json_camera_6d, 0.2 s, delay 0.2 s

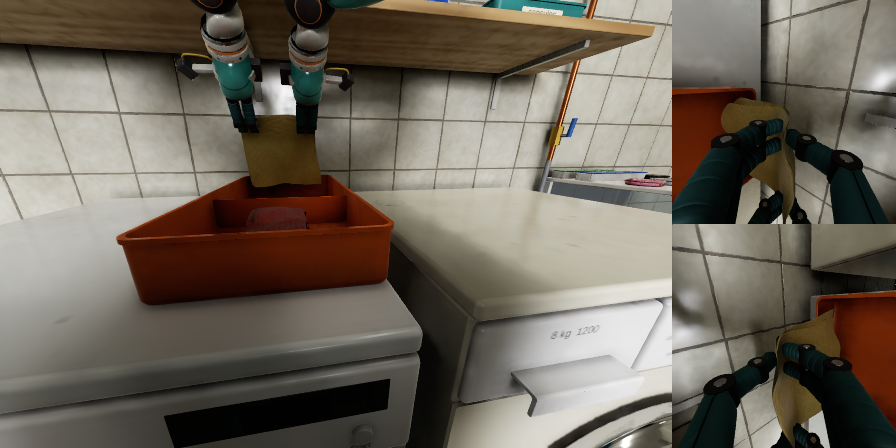R -69 -226 505, -16 29 94, 8 96 -28, 3, tips 0 -15 147, 12 5 147, -12 6 146. L -184 -219 477, -15 30 94, -10 -95 29, 0, tips 0 9 143, 12 -8 146, -12 -8 145. Base. Head -10 18. Camera 120, 0 -95 -31
{"right": {"position": [-0.069, -0.226, 0.505], "rotation": [0.984, -0.032, 0.175, 0.082, 0.955, -0.284], "gripper": 0.003, "thumb": [0.000, -0.015, 0.147], "index": [0.012, 0.005, 0.147], "middle": [-0.012, 0.006, 0.146]}, "left": {"position": [-0.184, -0.219, 0.477], "rotation": [-0.983, 0.054, -0.175, -0.104, -0.951, 0.291], "gripper": 0.000, "thumb": [0.000, 0.009, 0.143], "index": [0.012, -0.008, 0.146], "middle": [-0.012, -0.008, 0.145]}, "base": [0.000, 0.000, 0.000], "head": [-0.173, 0.313]}

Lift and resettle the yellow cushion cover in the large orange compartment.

{"right": {"position": [-0.067, -0.224, 0.504], "rotation": [0.984, -0.039, 0.173, 0.089, 0.952, -0.293], "gripper": 0.000, "thumb": [0.000, 0.017, 0.129], "index": [0.012, -0.018, 0.134], "middle": [-0.012, -0.017, 0.134]}, "left": {"position": [-0.184, -0.217, 0.477], "rotation": [-0.982, 0.055, -0.178, -0.106, -0.951, 0.291], "gripper": 0.000, "thumb": [0.000, -0.014, 0.130], "index": [0.012, 0.012, 0.136], "middle": [-0.012, 0.011, 0.135]}, "base": [0.000, 0.000, 0.000], "head": [-0.173, 0.313]}
